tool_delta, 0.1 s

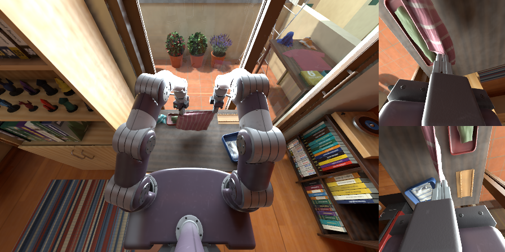R 165 636 521, -1 100 -1, 0 1 100, 2. L -48 652 522, 0 100 1, -57 1 -82, 2. Base. Head 0 57. Camera 894, 0 84 54, 100 0 0

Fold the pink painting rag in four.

R498494511500500500501 L504505511500499500501 B500500500 E499500
